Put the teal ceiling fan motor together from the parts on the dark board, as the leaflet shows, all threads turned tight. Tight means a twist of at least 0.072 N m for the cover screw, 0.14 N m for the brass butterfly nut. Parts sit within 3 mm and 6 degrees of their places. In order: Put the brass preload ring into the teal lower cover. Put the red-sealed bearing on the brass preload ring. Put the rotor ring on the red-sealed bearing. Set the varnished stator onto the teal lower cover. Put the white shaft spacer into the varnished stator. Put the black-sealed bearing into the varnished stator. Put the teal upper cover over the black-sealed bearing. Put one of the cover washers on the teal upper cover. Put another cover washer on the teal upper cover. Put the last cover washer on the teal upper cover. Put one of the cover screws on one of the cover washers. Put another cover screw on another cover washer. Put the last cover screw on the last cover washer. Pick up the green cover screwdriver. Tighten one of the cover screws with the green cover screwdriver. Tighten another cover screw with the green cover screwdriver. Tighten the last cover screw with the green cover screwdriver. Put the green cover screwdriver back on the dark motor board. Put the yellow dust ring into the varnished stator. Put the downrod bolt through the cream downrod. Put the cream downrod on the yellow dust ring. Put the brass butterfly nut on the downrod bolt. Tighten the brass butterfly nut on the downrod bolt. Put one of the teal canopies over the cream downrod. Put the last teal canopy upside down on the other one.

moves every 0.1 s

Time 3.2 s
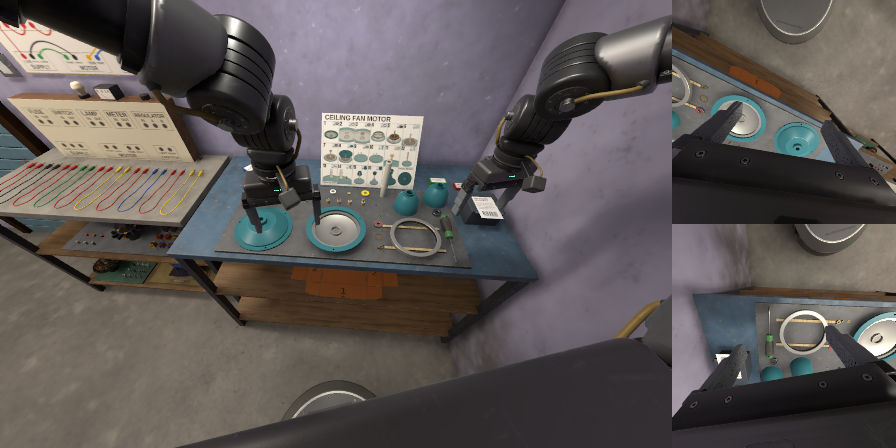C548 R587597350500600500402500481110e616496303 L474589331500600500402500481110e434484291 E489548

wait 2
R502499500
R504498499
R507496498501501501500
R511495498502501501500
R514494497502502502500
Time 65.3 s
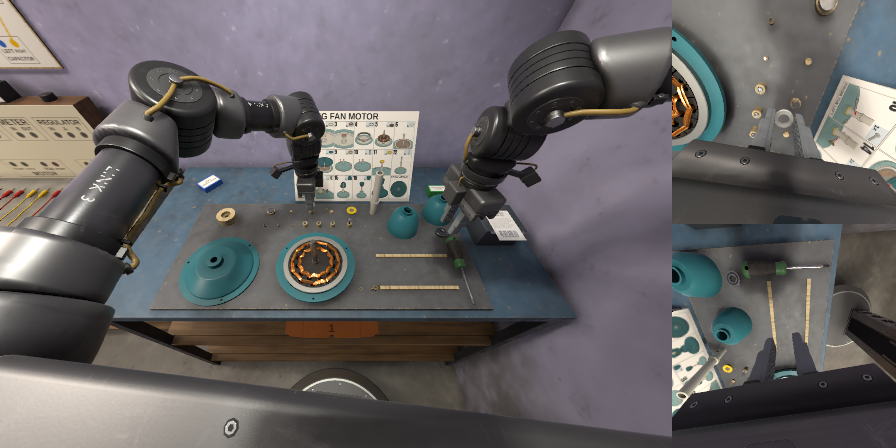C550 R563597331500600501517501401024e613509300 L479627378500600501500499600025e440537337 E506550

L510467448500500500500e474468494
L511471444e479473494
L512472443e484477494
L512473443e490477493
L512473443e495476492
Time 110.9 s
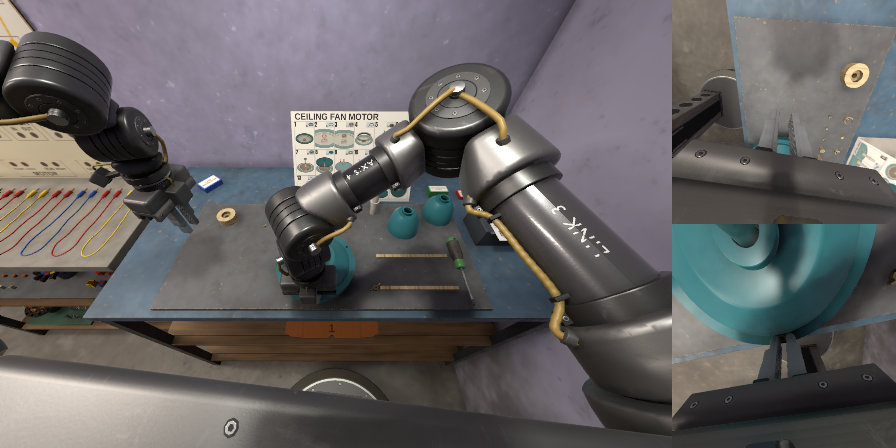C550 R486634304500600500600500500009e536533319 L418597332500600501518499598014e368513299 E506550

hold
hold
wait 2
R500501500500500500506
hold
hold
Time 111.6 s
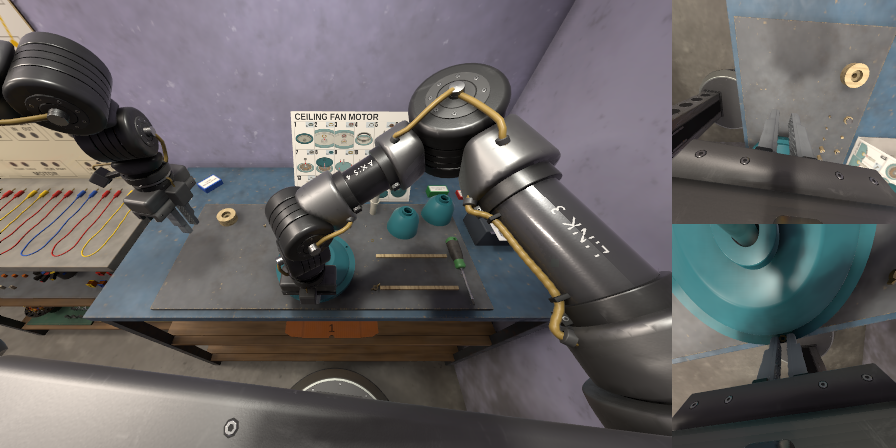C550 R486634304500600500600500500014e536533319 L418597332500600501518499598014e368513299 E506550

hold
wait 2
R500489500
R503477502500501500503
R515467508500507500500
R530468514500513500500
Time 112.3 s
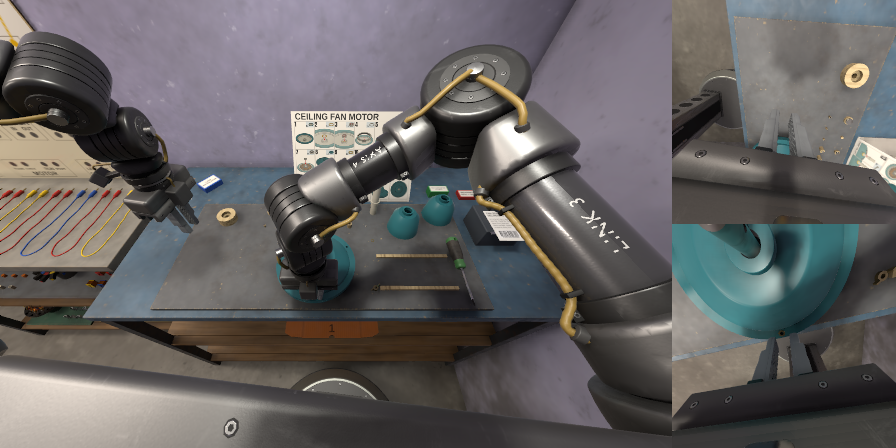C550 R488627305500600500600500497018e539528319 L418597332500600501518499598014e368513299 E506550

R544482521500519500500
R552500525500523500500e553498508
R554512530500526500500e555507508
R550514534500526500500e550510505
R544514540500526500500
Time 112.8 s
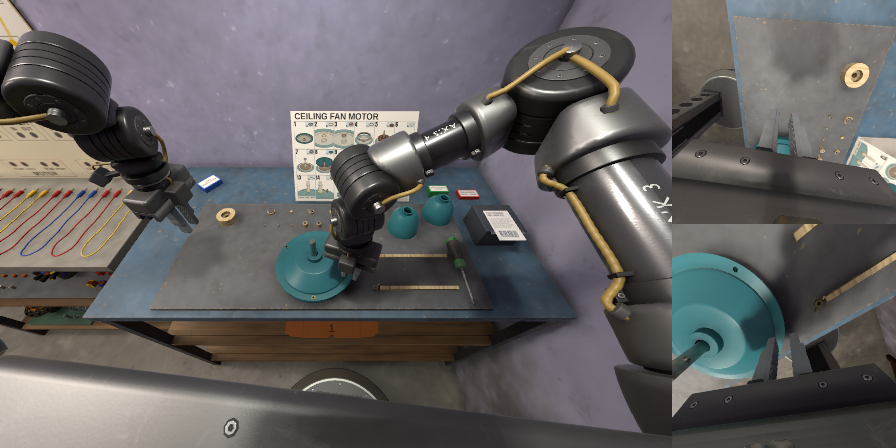C550 R510626318500600500592500460018e564526322 L418597332500600501518499598014e368513299 E506550

R539515546500526500500
R532515551500527500500
R526514556500526500500
R520514556500525500500
R517514555500524499500
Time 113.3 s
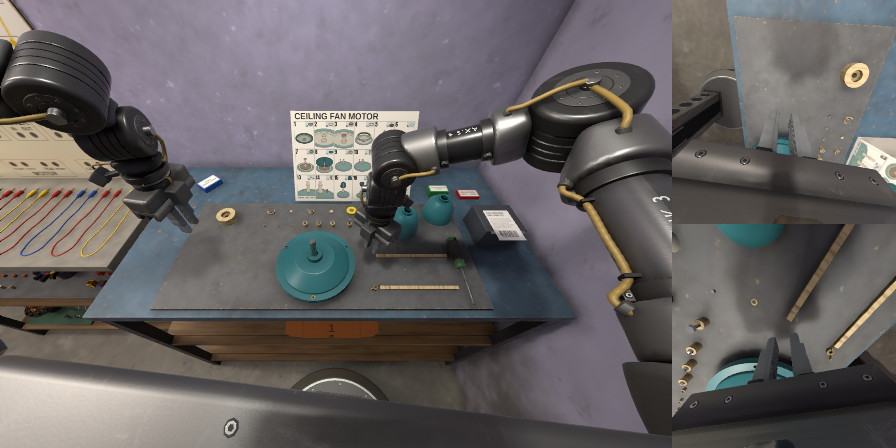C550 R525633342499600500566500425018e576534323 L418597332500600501518499598014e368513299 E506550

R513514544501519499500e492513503
R508513530501512500500
R504509515501506500500
hold
R499500501
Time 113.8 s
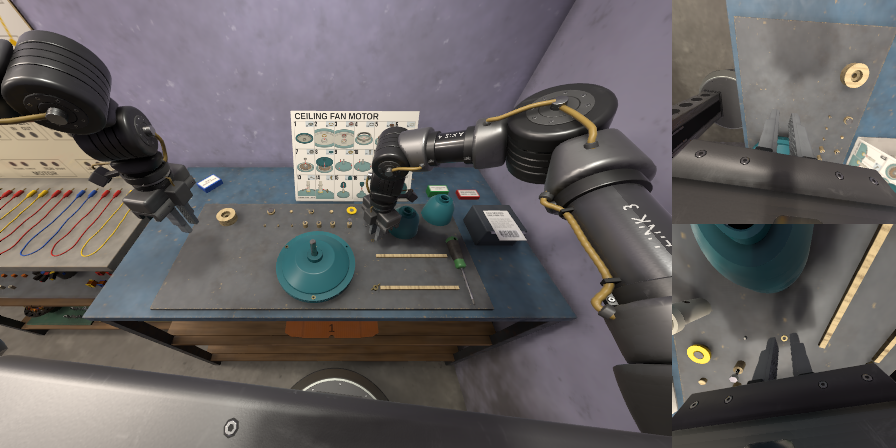C550 R530638356500600500550500413018e574539324 L418597332500600501518499598014e368513299 E506550

hold
hold
hold
hold
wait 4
R501506500
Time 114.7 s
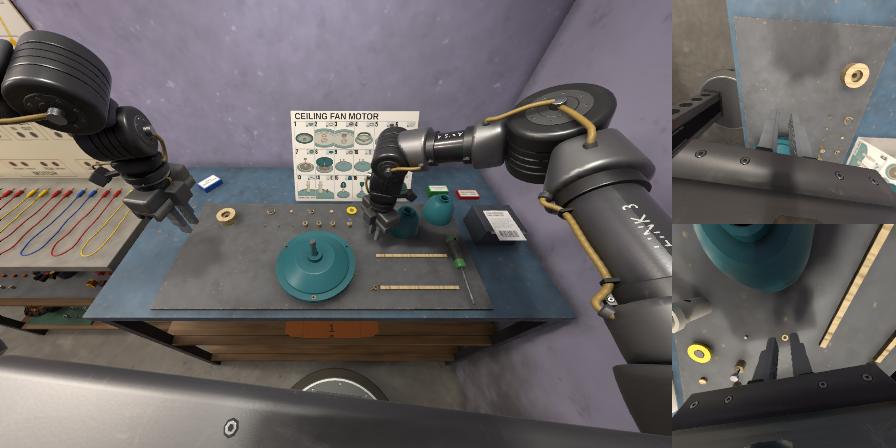C550 R529638356500600500550500413018e574539324 L418597332500600501518499598014e368513299 E506550

R501513500
R500516500
R500513500
R500508500
hold
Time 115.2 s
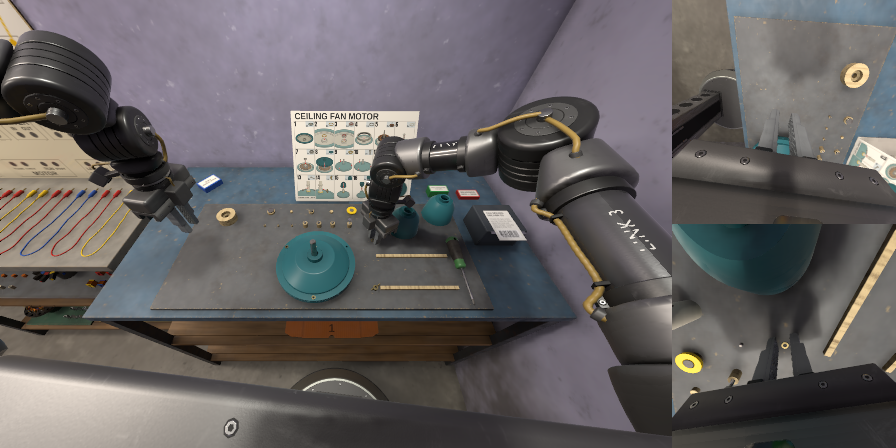C550 R530643356500600500550500413018e573543325 L418597332500600501518499598014e368513299 E506550

hold
hold
R500501500500500500491
hold
hold
hold
